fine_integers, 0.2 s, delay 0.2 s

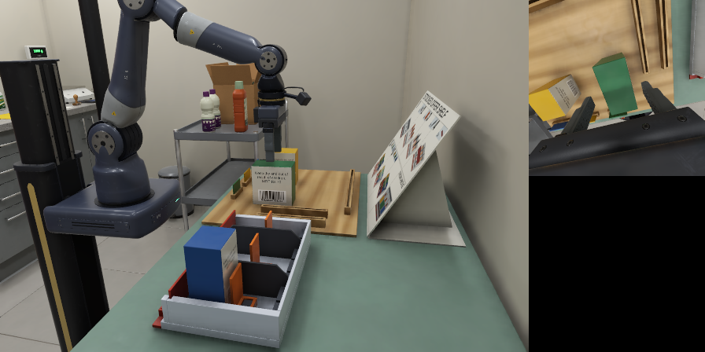R 496 6 1004, 0 0 -100, -3 -100 0, 81. Base. Camera 667 -911 1254, -20 93 -32, 98 20 -3
49618,638,100360,-31387,410,-44,8083,0,0,0

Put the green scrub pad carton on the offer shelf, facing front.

49457,668,99016,-31390,405,-43,8083,2,-1,0
